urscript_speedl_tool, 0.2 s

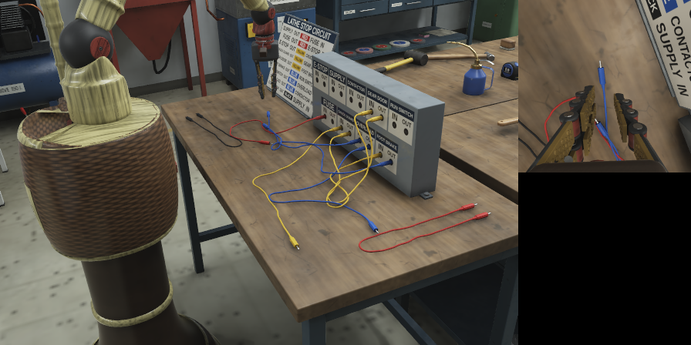R -9 615 1748, 0 100 0, 100 0 -4, 26. Base. Camera 716, -3 47 88, 100 7 0

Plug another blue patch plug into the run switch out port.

speedl(in_tool([0.063, -0.030, 0.026, 0.01, -0.05, -0.16]), a=5)
rq_move(205)
set_base([0.000, 0.000, 0.00])
